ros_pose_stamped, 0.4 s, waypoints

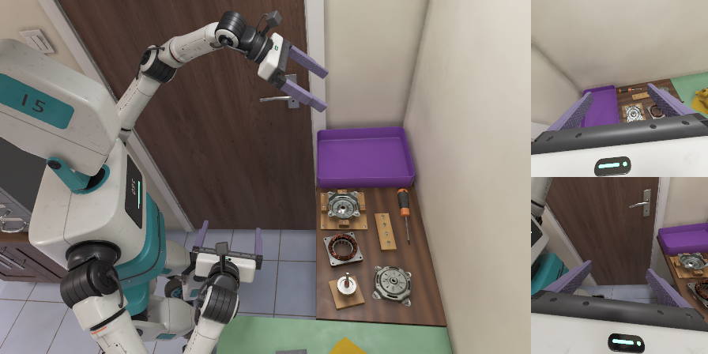R 368 -149 234, 16 89 -42, 90 -30 -30, 128. L 688 23 467, 71 -29 -65, -38 -92 0, 128. Base. Camera 451 -648 970, 5 66 -75, 96 -24 -15
right_pose: {position: {x: 0.3679, y: -0.1490, z: 0.2342}, orientation: {x: -0.728, y: -0.426, z: -0.347, w: 0.409}}
right_gripper: {position: 0.1280}
left_pose: {position: {x: 0.6881, y: 0.0232, z: 0.4669}, orientation: {x: 0.890, y: -0.176, z: 0.412, w: 0.082}}
left_gripper: {position: 0.1280}
base: {forward: 0.0000, left: 0.0000, turn_left: 0.000}

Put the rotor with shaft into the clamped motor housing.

right_pose: {position: {x: 0.4102, y: -0.1146, z: 0.1762}, orientation: {x: -0.857, y: -0.333, z: -0.248, w: 0.307}}
left_pose: {position: {x: 0.6880, y: 0.0232, z: 0.4671}, orientation: {x: 0.890, y: -0.176, z: 0.413, w: 0.082}}
